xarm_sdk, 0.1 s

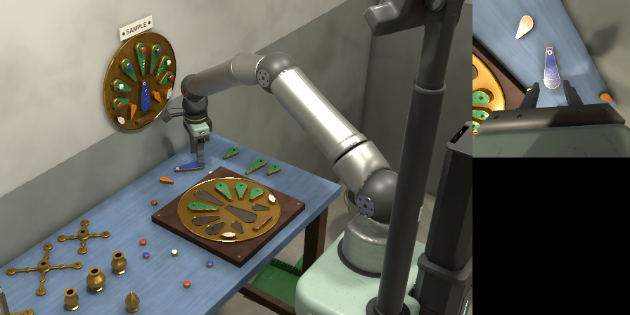R 693 -153 47, -1 0 -100, 84 -54 -1, 48. Camera -382 1093 1124, 50 -67 -55, -80 -60 0
arm.set_servo_cartesian([692.7, -152.9, 47.3, -179.7, 0.1, 57.6])
arm.set_gripper_position(373)

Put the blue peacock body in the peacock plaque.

arm.set_servo_cartesian([693.7, -153.4, 43.2, -180.2, -0.1, 57.0])
